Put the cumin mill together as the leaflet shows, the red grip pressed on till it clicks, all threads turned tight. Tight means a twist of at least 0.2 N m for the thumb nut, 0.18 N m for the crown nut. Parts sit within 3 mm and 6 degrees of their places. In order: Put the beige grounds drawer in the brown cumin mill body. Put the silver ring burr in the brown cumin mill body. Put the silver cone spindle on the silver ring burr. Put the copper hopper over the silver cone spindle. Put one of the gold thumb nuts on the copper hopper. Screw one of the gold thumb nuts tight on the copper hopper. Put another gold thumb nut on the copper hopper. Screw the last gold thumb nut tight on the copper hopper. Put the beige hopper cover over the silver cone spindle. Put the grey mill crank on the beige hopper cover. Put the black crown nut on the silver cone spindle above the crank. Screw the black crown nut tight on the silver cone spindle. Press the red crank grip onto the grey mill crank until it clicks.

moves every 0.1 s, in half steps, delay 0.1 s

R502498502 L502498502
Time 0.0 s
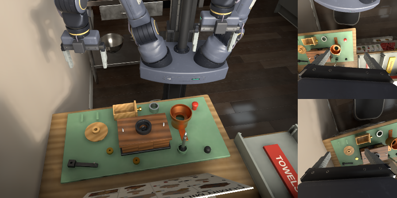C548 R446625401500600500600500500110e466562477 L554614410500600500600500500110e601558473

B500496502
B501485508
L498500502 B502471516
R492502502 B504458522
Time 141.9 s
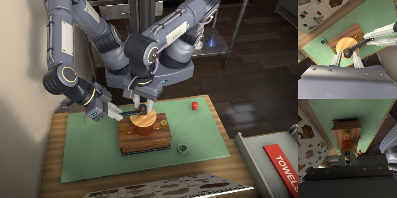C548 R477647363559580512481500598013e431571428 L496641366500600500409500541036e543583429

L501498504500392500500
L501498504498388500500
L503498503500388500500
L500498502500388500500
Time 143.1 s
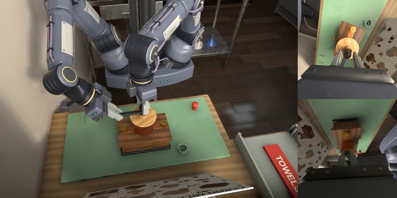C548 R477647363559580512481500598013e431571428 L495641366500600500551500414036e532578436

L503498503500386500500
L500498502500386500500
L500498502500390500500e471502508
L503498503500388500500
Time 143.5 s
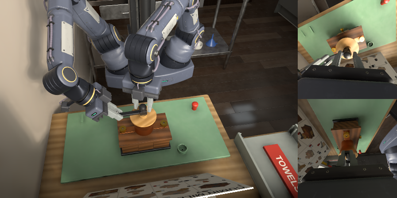C548 R477647363559580512481500598013e431571428 L496641366500600500598500482036e528578438

L501500504500386500500
L503500503500386500500
L502498502500390500500
L502498502500386500500
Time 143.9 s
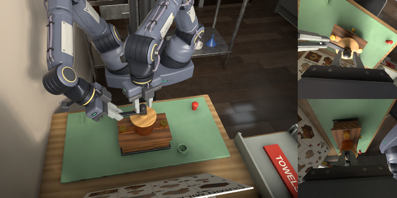C548 R477647363559580512481500598013e431571428 L496641367500600500579500562036e523578440

L500498502500386500500
L501500504498386500500
L503498503498388500500
L503498503500386500500
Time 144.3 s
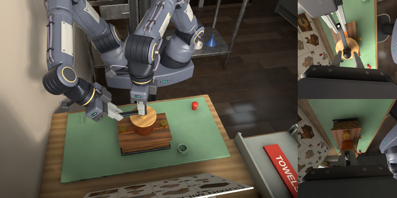C548 R477647363559580512481500598013e431571428 L496642367500600500504500600036e518579442

L500498502500388500500
L500500502500388500500e472514504
L503498503500386500500
L503498503500396500464
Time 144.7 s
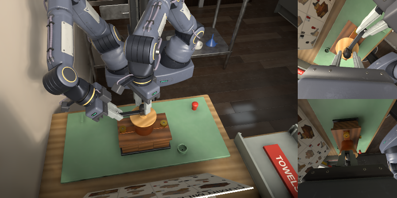C548 R477647363559580512481500598013e431571428 L496641367500600500427500568036e513580443

L502498502500436500500
L502498502500476500500
hold
L503500503
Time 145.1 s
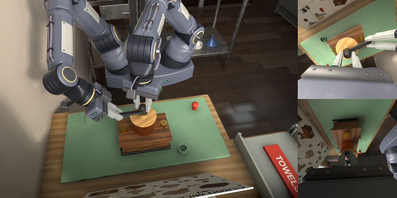C548 R477647363559580512481500598013e431571428 L496641366500600501406500535025e510582444

hold
L503500503500508500500
L503500503500546500500
L503500503500588500500
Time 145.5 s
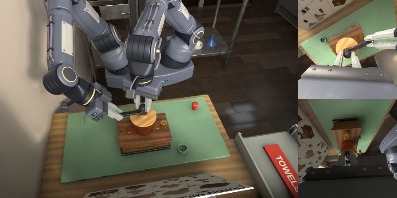C548 R477647363559580512481500598013e431571428 L496641367500600500409500541025e510581444

L503500503500610500500
L502500502500612500500
L502500502500610500500
L502500502500610500500
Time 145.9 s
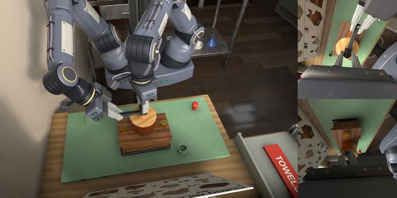C548 R477647363559580512481500598013e431571428 L496641367500600500467500594025e515580443

L503500503500608500500
L503500503500612502500e517496494
L503500503500612502500
L501500504500612500500
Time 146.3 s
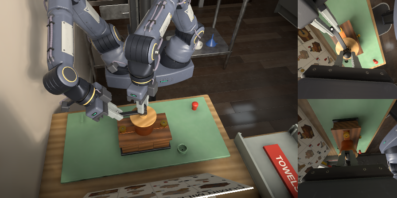C548 R477647363559580512481500598013e431571428 L496641366500600500547500588025e519578441

L501500504500612500500
L502500502500610502500
L502500502500610502500
L503500503500612502500
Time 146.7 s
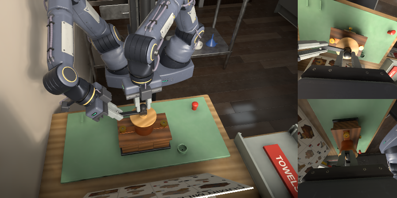C548 R477647363559580512481500598013e431571428 L496641366501600500597500523025e524578440

L501500504500608500500
L501500504500612500500
L503500503502610502500
L503500503502612502500
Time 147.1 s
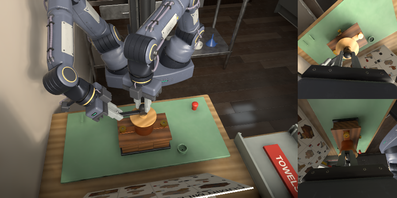C548 R477647363559580512481500598013e431571428 L495641366501600499582499443025e529578438

L503500503500610500500
L503500503500610500500
L503500503502612500500
L503500503502612500500e512508489
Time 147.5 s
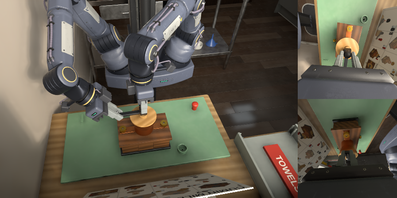C548 R477647363559580512481500598013e431571428 L495641366500600499513499401025e534578436

L503500503500612500500
L503500503500610500500
L503500503502612500500
L503500503502612500500
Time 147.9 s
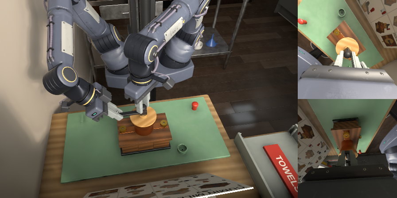C548 R477647363559580512481500598013e431571428 L495641366500600500434500424025e537579434

L503500503500610500500
L503500503500610500500
L503500503500610500500
L503500503500606500500
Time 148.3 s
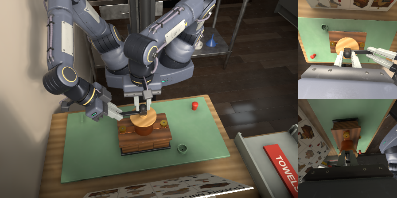C548 R477647363559580512481500598013e431571428 L495641367500600500400500498025e541581431

L503500503500578500500
L503500503500550500500
L502500502500526500500
hold
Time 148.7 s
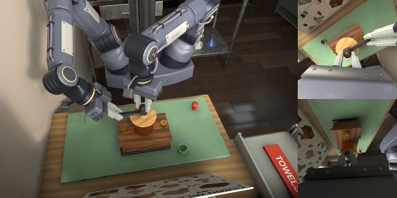C548 R477647363559580512482499598013e431571429 L496641367500600500411500546025e543583429

hold
L500500502500500500511
hold
hold
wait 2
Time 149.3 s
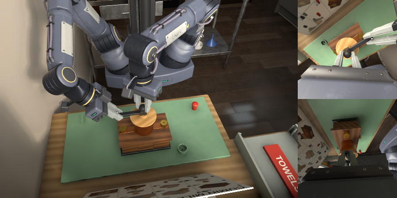C548 R477647363559580512481499598013e431571428 L496641367500600500412500547025e543583429

hold
L503498503500494500500
L503498503500460500500
L501498504500424500500
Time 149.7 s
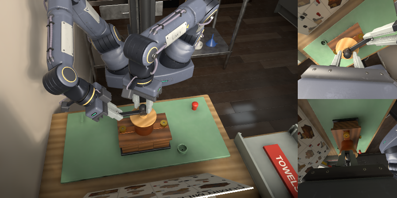C548 R477647363559580512481500598013e431571428 L496642366500600500411500546036e543583429

L501498504500408500500
L502498502498412500464
L502498502498444500500
L502498502500482500500
